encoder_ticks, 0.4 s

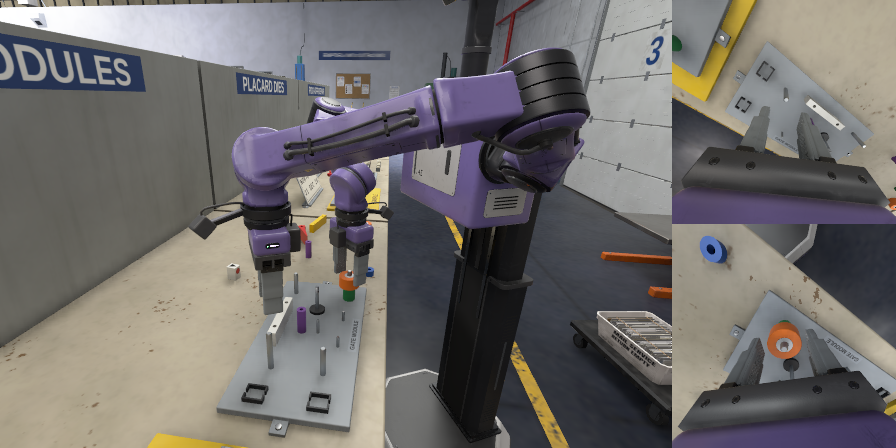R joints 102 -3 70 91 -53 -83 94, 387 111 937, 0 0 -100, -33 95 0, 59. L joints 121 40 47 82 92 87 5, 580 279 1013, 1 0 -100, 2 -100 0, 40. Torso joints 785. Base. Camera 625 744 1307, -29 -89 -35, -95 30 2
3214,2018,2850,3082,1445,1099,3119,59,3426,2503,2581,2985,3095,3034,2109,40,785,0,0,2048

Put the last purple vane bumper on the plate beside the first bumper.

3287,2163,2895,3183,1517,1025,3071,55,3426,2492,2588,3010,3093,3025,2147,40,785,0,0,2048
